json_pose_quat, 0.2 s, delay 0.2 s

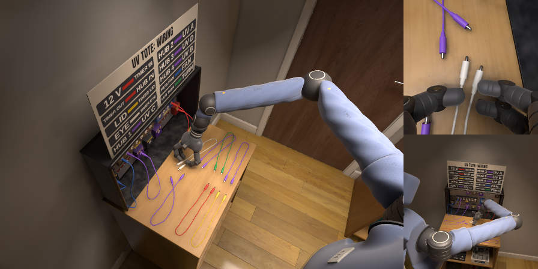R 824 -116 9, 0 37 -93, 99 15 6, 15, tips 0 -19 158, 15 18 160, -15 18 160. Base. Camera 311 341 1132, 41 -45 -79, -68 -73 7
{"arm": {"position": [0.824, -0.116, 0.009], "rotation": [0.125, -0.634, -0.749, -0.144], "gripper": 0.015, "thumb": [0.000, -0.019, 0.158], "index": [0.015, 0.018, 0.160], "middle": [-0.015, 0.018, 0.160]}, "base": [0.000, 0.000, 0.000]}

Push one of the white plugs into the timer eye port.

{"arm": {"position": [0.825, -0.103, 0.009], "rotation": [0.125, -0.634, -0.749, -0.145]}}
